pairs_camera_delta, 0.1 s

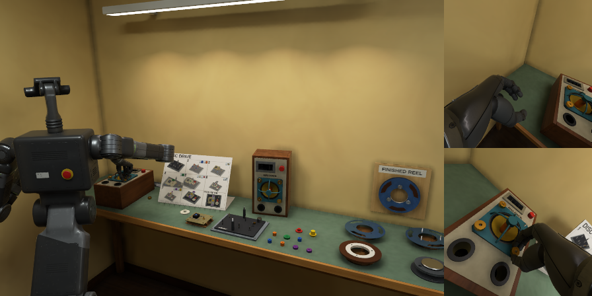R -571 177 1999, 2 96 27, 33 -26 91, 14, tips 14 33 124, 24 61 125, 6 62 125, -10 43 56, -22 42 50. L -873 126 1946, 66 59 47, 42 23 -88, 29, tips 15 -25 124, 24 -68 125, 6 -69 126, -10 -40 66, -21 -39 60. Base. Camera 836, -2 -96 -26

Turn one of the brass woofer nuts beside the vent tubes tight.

R: position x=+1 y=-4 z=+1 rotation rx=-0.1 ry=-2.4 rz=-0.7 grip=+1 thumb thumb_x=+0 thumb_y=-1 thumb_z=+0 index index_x=-1 index_y=+1 index_z=+0 middle middle_x=+0 middle_y=+1 middle_z=+0 ring ring_x=+0 ring_y=+0 ring_z=+0 little little_x=+0 little_y=+0 little_z=+0 | L: position x=+0 y=+0 z=+0 grip=+1 thumb thumb_x=+0 thumb_y=+1 thumb_z=+0 middle middle_x=+0 middle_y=+0 middle_z=+0 ring ring_x=+0 ring_y=+0 ring_z=-1 little little_x=+0 little_y=+0 little_z=+0 | base forward=+0 left=+0 turn_left=+0.0
